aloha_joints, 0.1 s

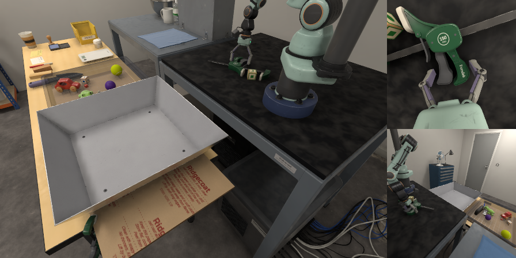R joints 41 62 -44 101 -54 26 -114, 173 -306 184, 8 22 -97, 94 -33 0, 73. Camera 214 648 581, 14 -73 -67, -98 -19 -1
[0.716, 1.089, -0.770, 1.761, -0.947, 0.449, -1.995, 0.80]

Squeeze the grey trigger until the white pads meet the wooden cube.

[0.715, 1.084, -0.772, 1.763, -0.949, 0.454, -1.995, 0.37]
